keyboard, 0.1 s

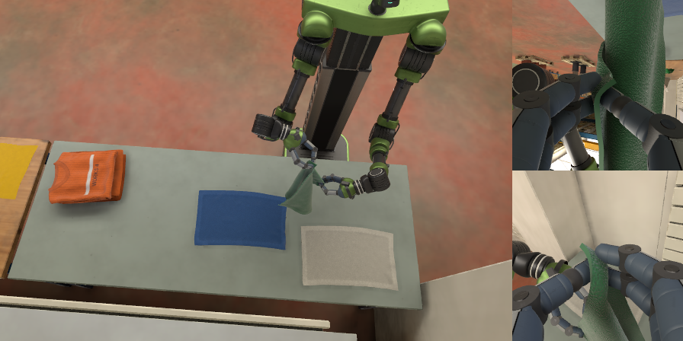R 227 1214 564, 56 28 -78, -82 9 -56, 0, tips 0 -5 141, 12 6 144, -12 7 144. L 309 1427 575, -77 50 41, -48 -2 -88, 0, tips 0 7 146, 12 -5 147, -12 -4 147. Base. Camera 2599, 1 91 40, 100 -2 0

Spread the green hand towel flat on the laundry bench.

R> d3 f2 w1 i1 e2 l1 L> d9 r2 k1 q2 l1
